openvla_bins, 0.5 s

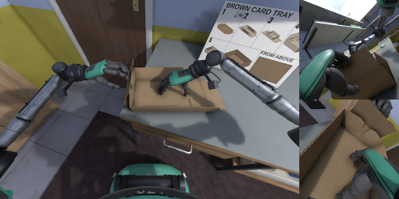R 114 -29 531, -3 56 83, -100 -8 2, 96, tips 16 -11 122, 21 106 124, 4 106 126, -13 107 121, -28 104 102. L -115 -73 452, 79 34 51, -62 44 65, 63, tips 15 -8 124, 21 -86 126, 4 -86 125, -12 -86 122, -28 -89 109. Base. Head 0 44. Camera 1217, 0 -56 -83

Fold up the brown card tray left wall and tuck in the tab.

128 128 128 128 128 128 231 126 128 128 128 128 128 129 129 128 128 128 128 128 128 128 126 128 128 129 128 128 169 128 128 128 128 128 128 128 128 128 128 128 128 129 128 128 128 128 128 128 128
